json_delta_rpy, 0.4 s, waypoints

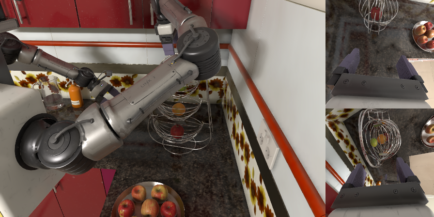R 589 -318 539, 24 -13 -96, -97 -6 -23, 78. L 588 -22 249, 7 -76 -64, -100 -8 0, 93. Base. Camera -262 -546 796, 81 26 -53, 29 -96 -1

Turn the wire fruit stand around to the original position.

{"right": {"position": {"x": -21.6, "y": 12.0, "z": 7.4}, "rotation": {"roll": -2.6, "pitch": -5.1, "yaw": 0.2}, "grip": 1.00}, "left": {"position": {"x": 0.1, "y": 0.1, "z": 0.4}}, "base": {"forward": 0.0, "left": -0.1, "turn_left": 0.0}}
